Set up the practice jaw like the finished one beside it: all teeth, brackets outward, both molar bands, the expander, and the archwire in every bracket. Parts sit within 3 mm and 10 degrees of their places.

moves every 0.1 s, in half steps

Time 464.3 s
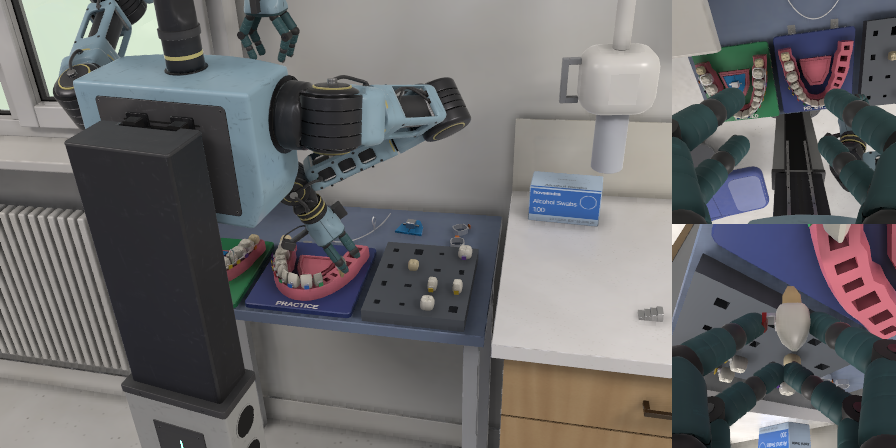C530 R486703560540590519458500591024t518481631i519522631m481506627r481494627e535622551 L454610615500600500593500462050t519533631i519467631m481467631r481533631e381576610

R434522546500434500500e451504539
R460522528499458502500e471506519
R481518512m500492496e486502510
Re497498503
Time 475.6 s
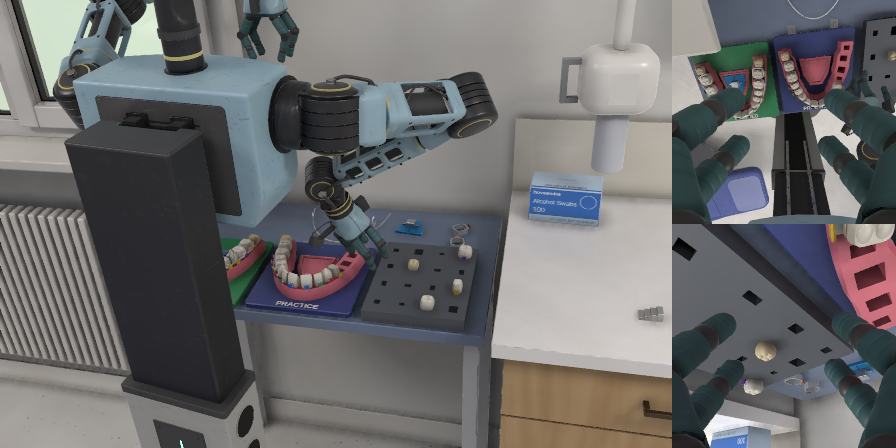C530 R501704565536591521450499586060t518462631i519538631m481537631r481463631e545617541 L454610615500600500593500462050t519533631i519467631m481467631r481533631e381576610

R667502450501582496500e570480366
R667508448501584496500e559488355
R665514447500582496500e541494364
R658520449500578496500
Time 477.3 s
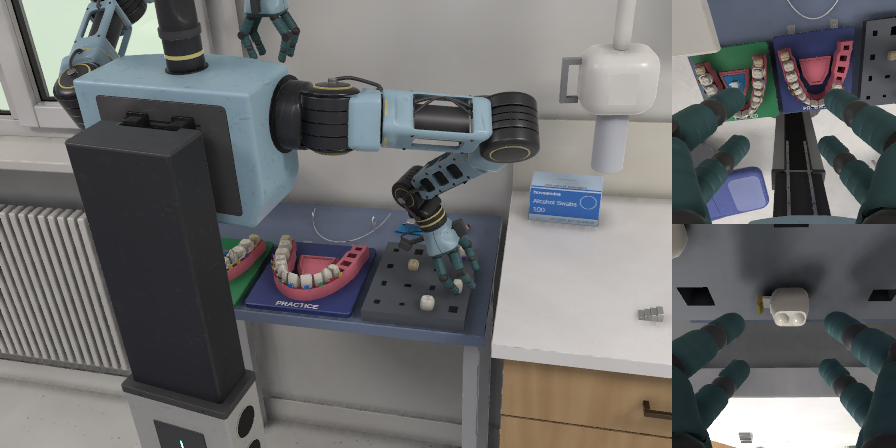C530 R547714551543590489525500597048t518468631i519533631m481532631r481468631e557615508 L455610615500600500593500462050t519533631i519467631m481467631r481533631e381575610

R496526499t500505500i500495500m500495500r500505500
R498514499t500505500i500495500m500494500r500505500
Rt500505500i500495500m500494500r500505500
R499502497t500505500i500495500m500494500r500505500
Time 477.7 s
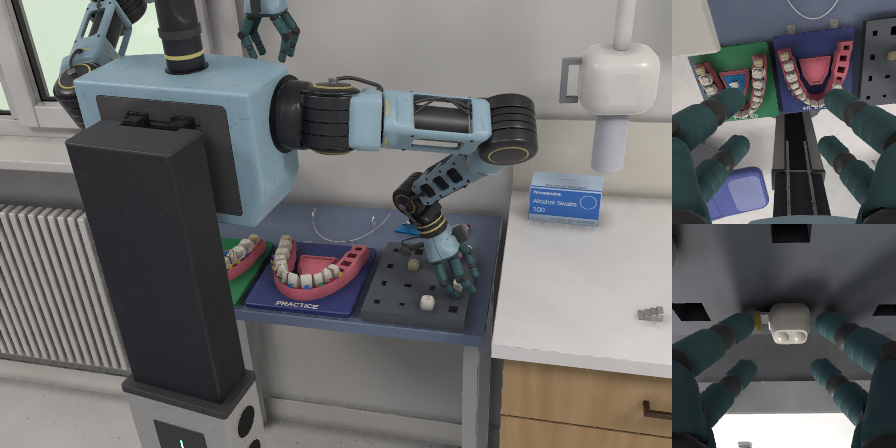C530 R547717551542590489525500597037t518474631i519527631m481526632r481473631e556616510 L455610615500600500593500462050t519533631i519467631m481467631r481533631e381575610

Rt500505500i500495500m500494500r500505500
Rt500505500i500495500m500494500r500505500
Rt500502500i500495500m500494500r500505500
Rt500499500i500499500m500494500r500505500
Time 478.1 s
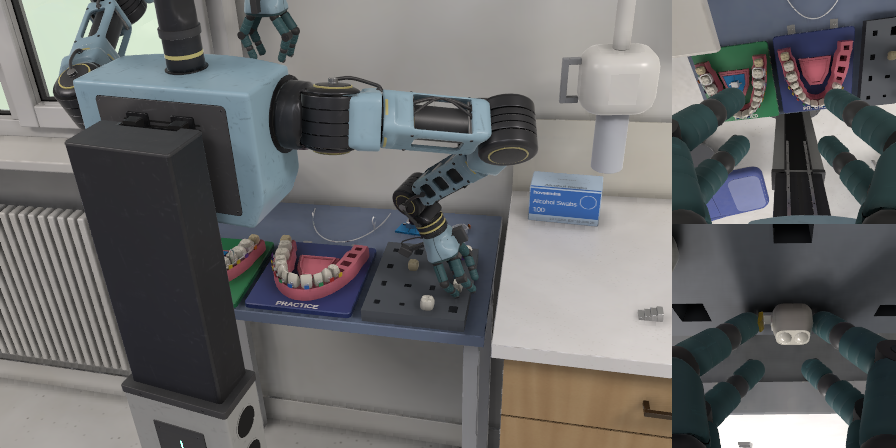C530 R547717550542590490525499597031t518477631i519525632m481520631r481479631e556616510 L455610615500600500593500462050t519533631i519467631m481467631r481533631e381575610

R498500499m500495500r500505500
R498498499r500505500
R498492499t500502500i500497499m500498499r500501500
R496474500500498500500t500507498i500489497m500491496r500507497
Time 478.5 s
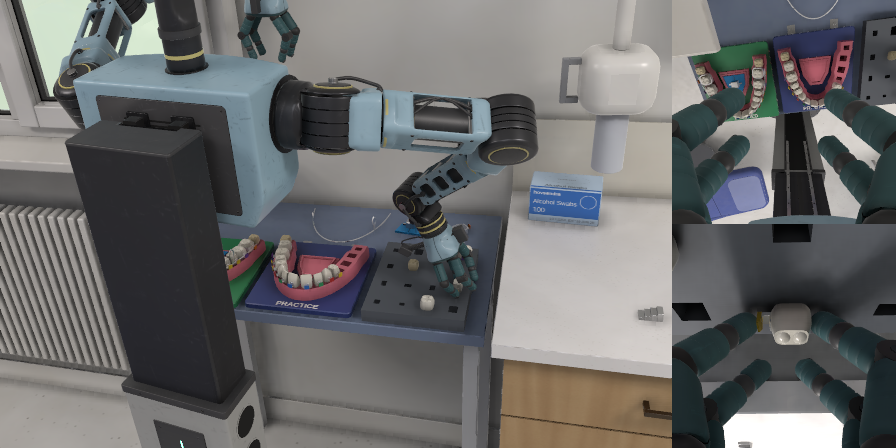C530 R547716550542590490525500597032t518476631i519524631m481515631r481483631e556616509 L455610615500600500593500462050t519533631i519467631m481467631r481533631e381575610

R491448501501496498500t500512496i500482494m500484493r500514494
R476430508501486498500t500508497i500487496m500490496r500509496
R451424516500474500500t500507498i500489497m500496499r500504499
R418436529500454500500t500507498i500486496m500499500r500501500
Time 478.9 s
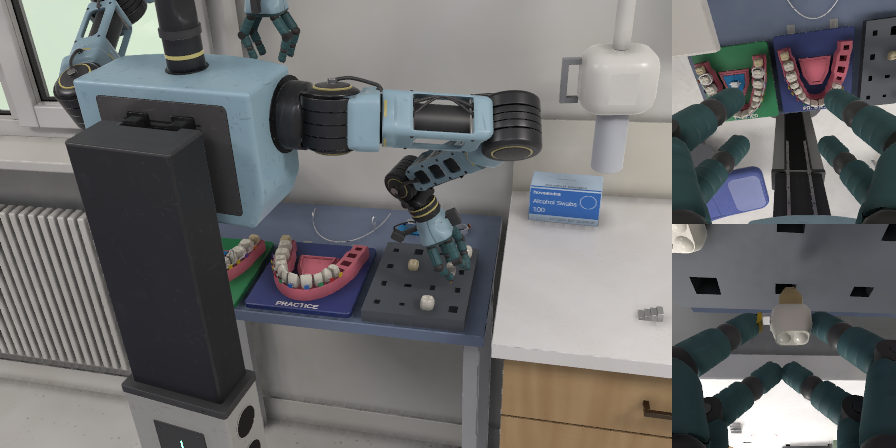C530 R542706552543590494516499599029t518478630i519523631m481506627r481491628e557613506 L455610615500600500593500462050t519533631i519467631m481467631r481533631e381575610

R386460542498434499500t500509498i500484495m500496499r500504499e492502567
R357480555499420497500t500511497i500482494m500494497r500506497e484512605
R340492561500410500500t500512496i500480493m500493496r500508496e469518627
R331496562500406500500t500513496i500478492m500491495r500509496
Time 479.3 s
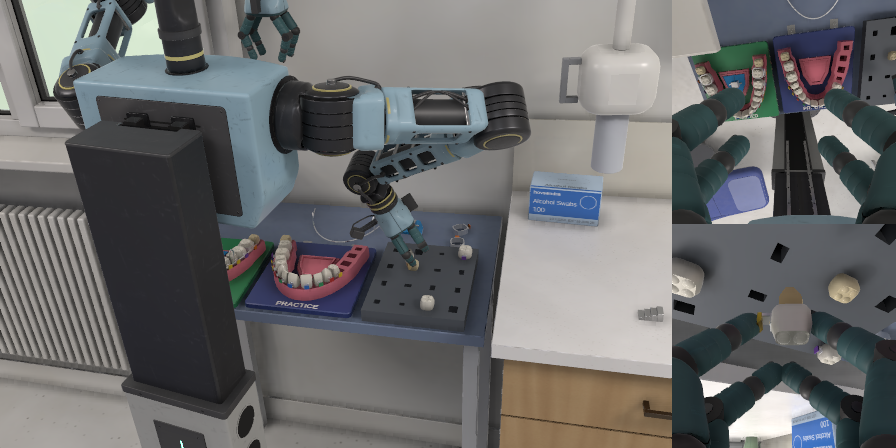C530 R520702562542590513471500596028t518478630i519523631m481504627r481492627e555614520 L455610615500600500593500462050t519533631i519467631m481467631r481533631e381576610

R328498559500404500500
R336502556499410502500m500492496
R351510549499418502500
R383518539501434503500
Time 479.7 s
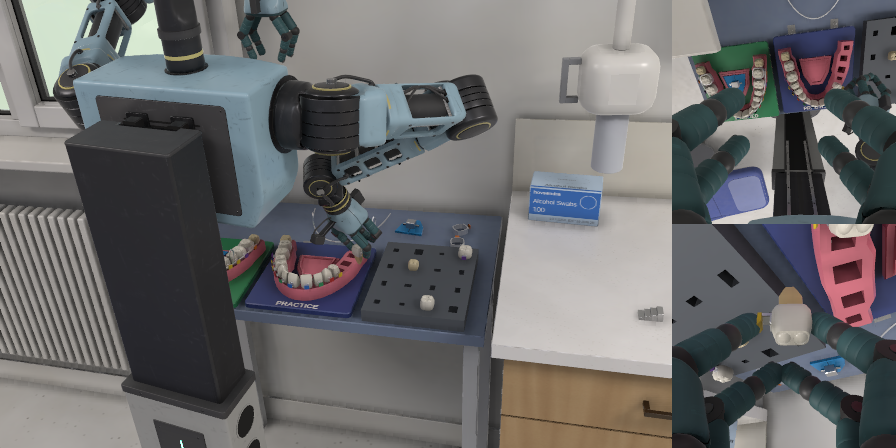C530 R494703572531590531429500570028t518478630i519523631m481504627r481493627e545618541 L455610615500600500593500462050t519533631i519467631m481467631r481533631e381575610

R417524527501454503500
R452522514501474503500
R476516506
Rt500511497i500481494m500495498r500505498
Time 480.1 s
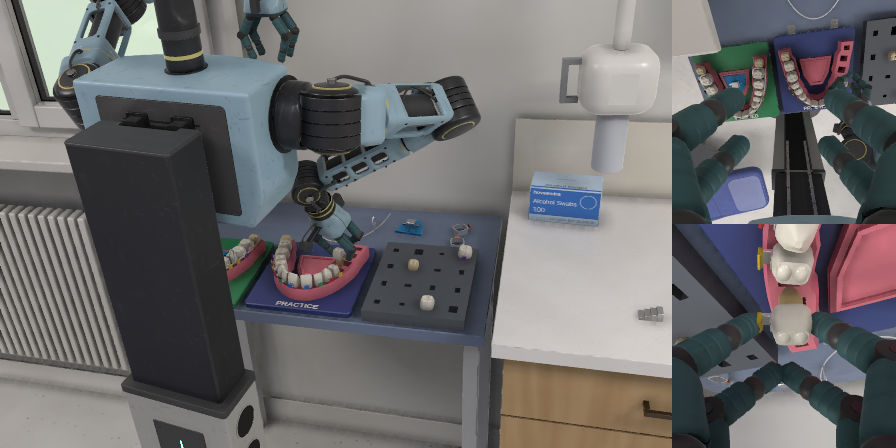C530 R486706575525590536419500558028t518478630i519523631m481504627r481493627e539621548 L454610615500600500593500462050t519533631i519467631m481467631r481533631e381575610

R498502499500498500500t500506498i500488496m500501500r500499500
Rt500505499i500490497m500503501r500497501
hold
hold
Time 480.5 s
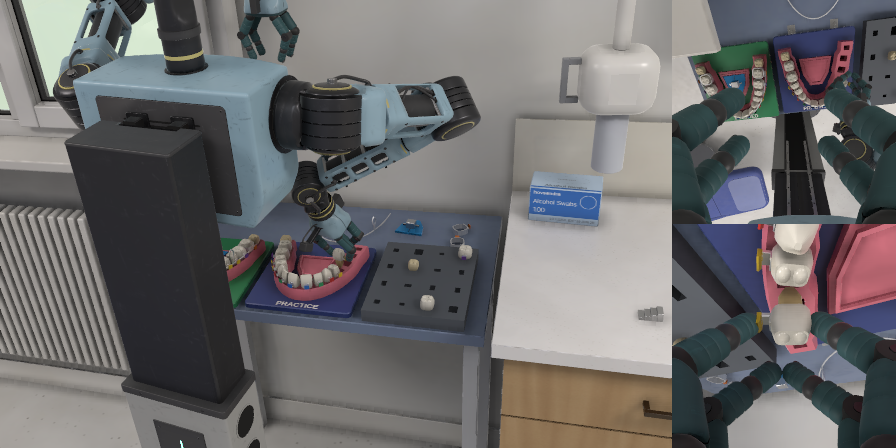C530 R486706575525590536418500558029t518477631i519523631m481507628r481490628e538621548 L455610615500600500593500462050t519533631i519467631m481467631r481533631e381576610

R499502497499500502500
R499506497
R501516498497500503500
R501526498
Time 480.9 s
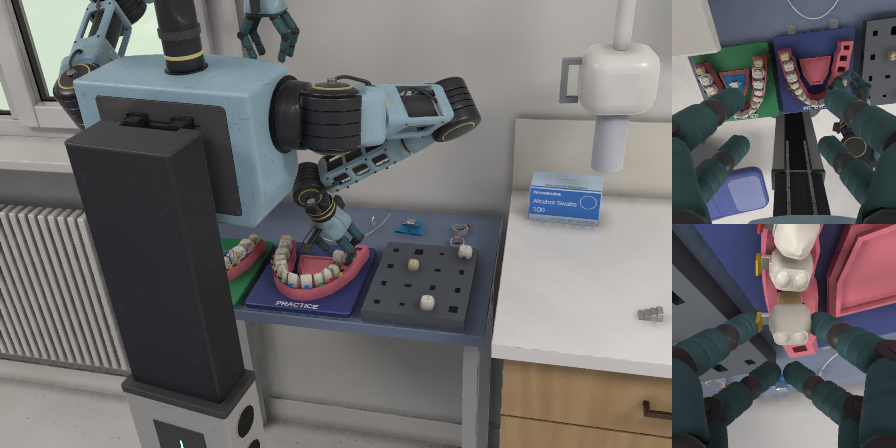C530 R486708575524590535418499558029t518477631i519523631m481507628r481490628e539621548 L455610615500600500593500462050t519533631i519467631m481467631r481533631e381576610

R499532497
R499532497
R499526497
R499516497
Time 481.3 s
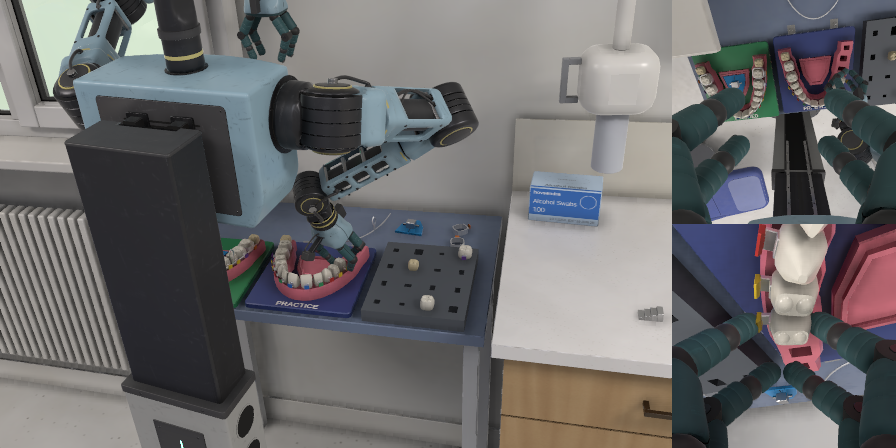C530 R486713575524591535419499558029t518477631i519523631m481507628r481490628e537624548 L455610615500600500593500462050t519533631i519467631m481467631r481533631e381576610

R499508497
hold
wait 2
R498500499t500503499i500495499
R498502499t500499500i500500501
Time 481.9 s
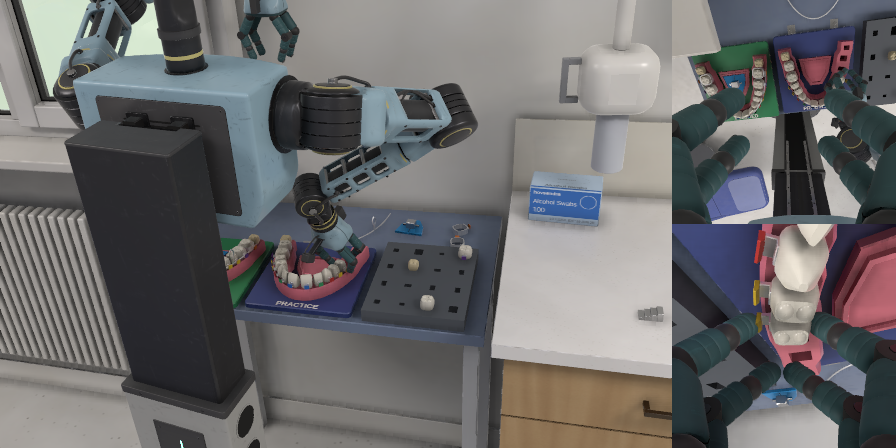C530 R486714575524591535418499558030t518477631i519523631m481507628r481490628e537624548 L455610615500600500593500462050t519533631i519467631m481467631r481533631e381576610

R499500497t500498500i500502500m500502500r500498500
R499496497t500496500i500504500m500505500r500495500
R501482498t500490500i500511499m500518502r500484502
R503464499500502500500t500481500i500519499m500529503r500473502
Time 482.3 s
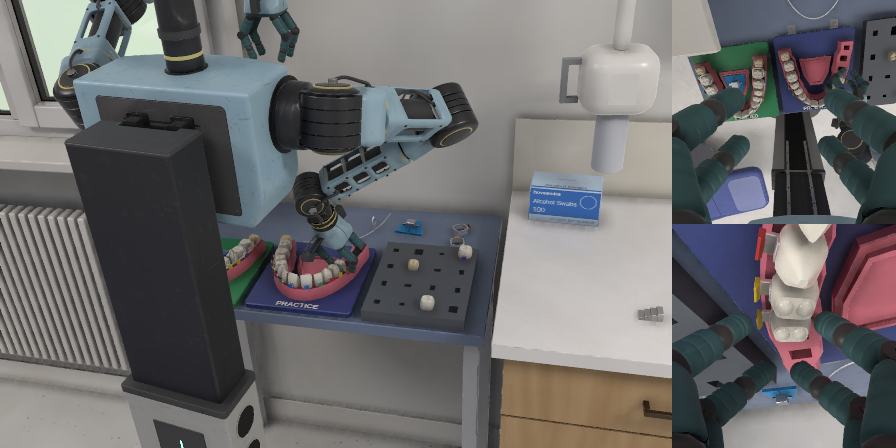C530 R486713575524591535419499558043t518470631i519529631m481516629r481482629e537624548 L455610615500600500593500462050t519533631i519467631m481467631r481533631e381576610

R515450501500510500500t500486500i500514500m500527503r500475502
R535444505501520498500t500492500m500520501r500482501
R572458508501536498500
R606476512501552498500m500505500
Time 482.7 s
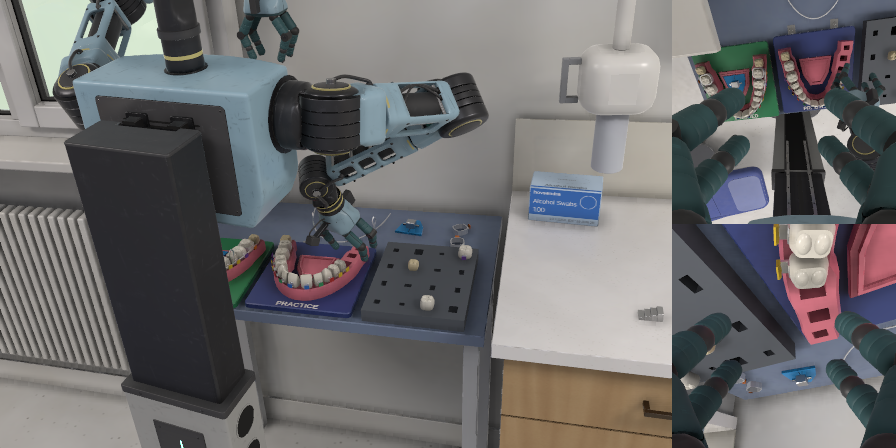C530 R493705576528591531427499568066t518459631i519540631m481539631r481461631e542619545 L454610615500600500593500462050t519533631i519467631m481467631r481533631e381576610

R639490518501568498500r500498500
R659496520501580498500
R670500519501586498500m500501500
R672502520501588496500
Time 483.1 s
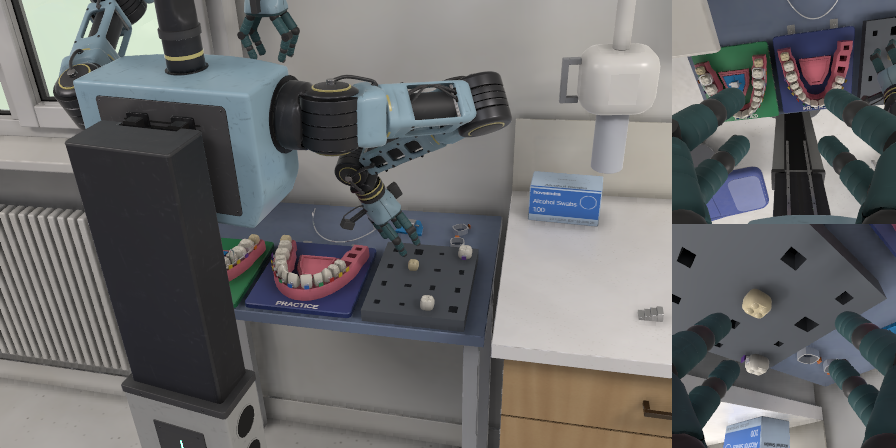C530 R519704579539591516463500593066t518459631i519541631m481541631r481460631e550615534 L455610615500600500593500462050t519533631i519467631m481467631r481533631e381576610

R670510519501588496500
R666516520500584496500
R646520516499576497500
R621520514501564498500
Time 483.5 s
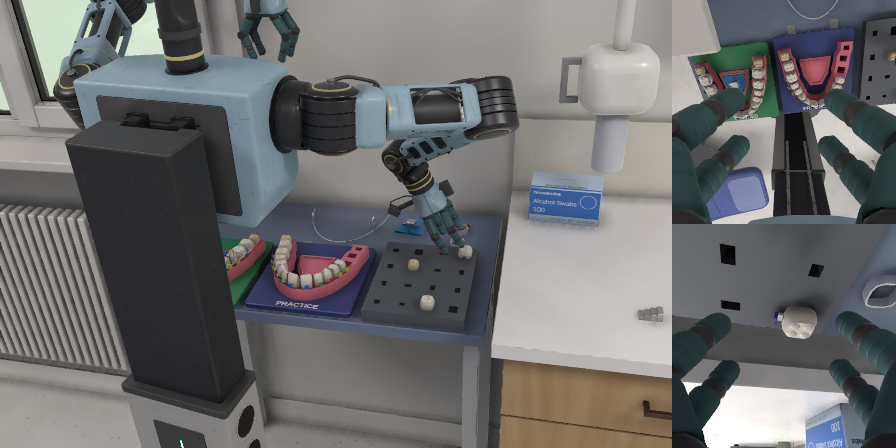C530 R546707582543590495509501600066t518459631i519541631m481541631r481460631e552614528 L455610615500600500593500462050t519533631i519467631m481467631r481533631e381576610

R584516510501544498500
R550510504501526498500
R523504502501512498500
hold
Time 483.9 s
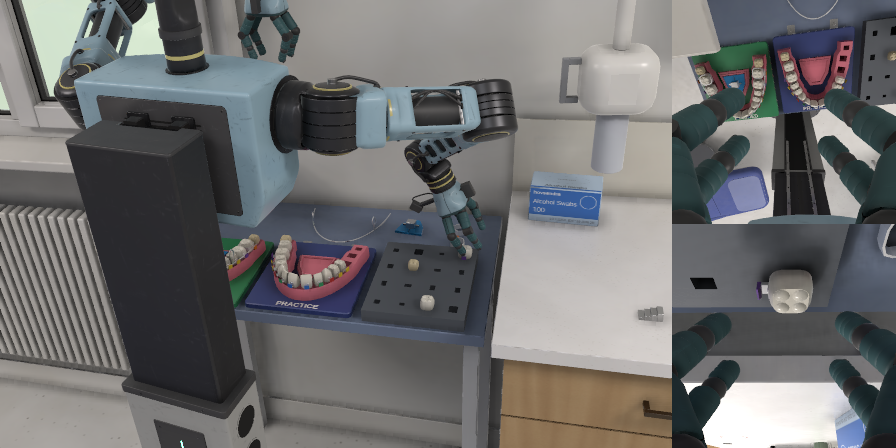C530 R555709582542590489525500597066t518459631i519541631m481541631r481460631e552616529 L455610615500600500593500462050t519533631i519467631m481467631r481533631e381575610

R500500500
hold
hold
hold
R497504497t500505500i500495500m500495500r500505500
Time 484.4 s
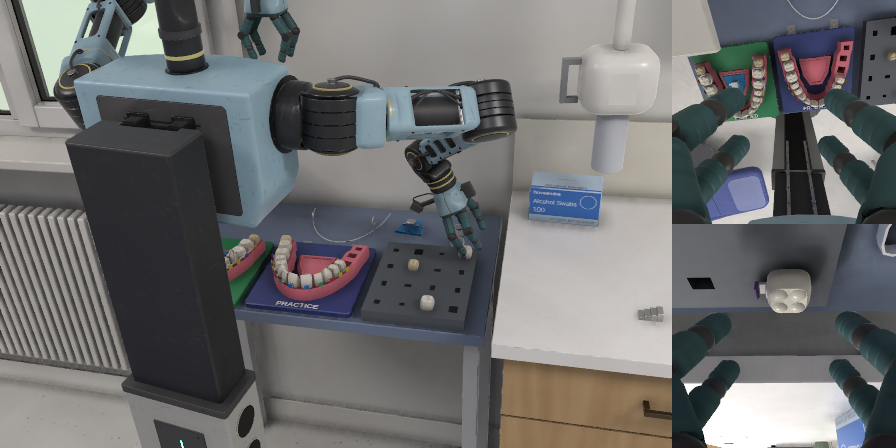C530 R555709583543590489525500597066t518459631i519541631m481541631r481460631e552616529 L455610615500600500593500462050t519533631i519467631m481467631r481533631e381575610

R497510497
R496524499t500505500m500495500r500505500
R496536499t500505500i500495500m500495500r500505500
R496536499503498499500t500505500i500495500m500495500r500505500
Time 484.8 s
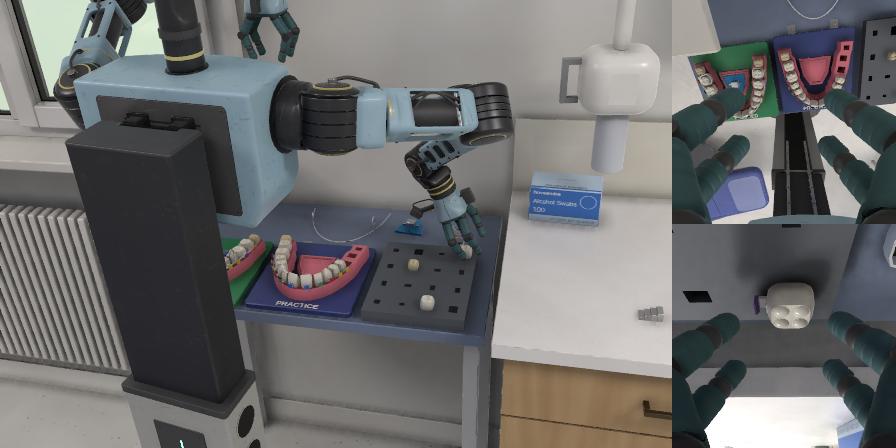C530 R555714582543590489525500597054t518465631i519535631m481535631r481465631e551618530 L455610615500600500593500462050t519533631i519467631m481467631r481533631e381575610

R498526499t500505500i500495500m500495500r500505500
R498514499t500505500i500495500m500495500r500505500
R498506499500500500500t500505500i500495500m500495500r500505500
Rt500505500i500495500m500495500r500505500
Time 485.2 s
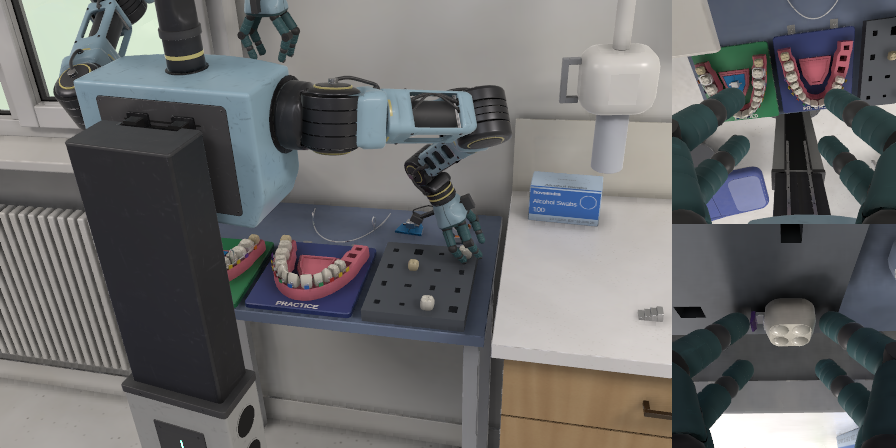C530 R555717583543590489525499597043t518471631i519530631m481530631r481471631e550619531 L455610615500600500593500462050t519533631i519467631m481467631r481533631e381575610

Rt500505500i500495500m500495500r500505500
Rt500505500i500495500m500495500r500505500
Rt501500500i500494500m500495500r500505500
Rt500501500i500498500m500498500r500502500
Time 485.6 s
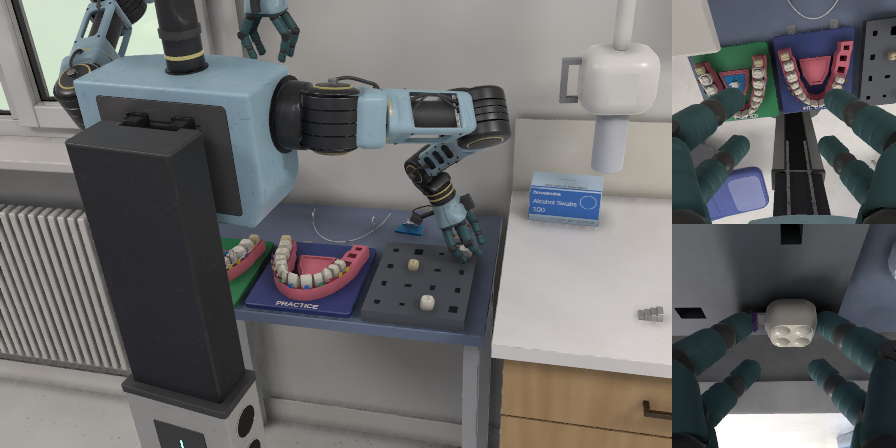C530 R555717583543590489525500597037t519473631i519527632m481524631r481476631e550619531 L455610615500600500593500462050t519533631i519467631m481467631r481533631e381575610

R499500497t500506498i500490497m500492498r500508498
R499498497t500513496i500483494m500485495r500515495
R499492497t500516495i500478492m500481493r500519493
R494474498500498500500
